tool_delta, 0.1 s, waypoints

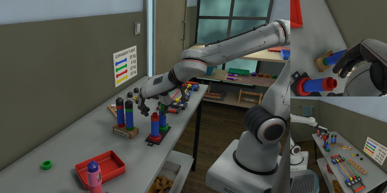R 36 424 797, 6 91 40, -98 -3 21, 49, tips 21 31 177, 34 102 178, 9 102 178, -14 59 89, -30 55 81. Base. Camera 567, 0 41 91, 100 1 0

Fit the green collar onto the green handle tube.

R494503483500500500506t500497500i500503500m500503500r500499502l501500501 B500500500
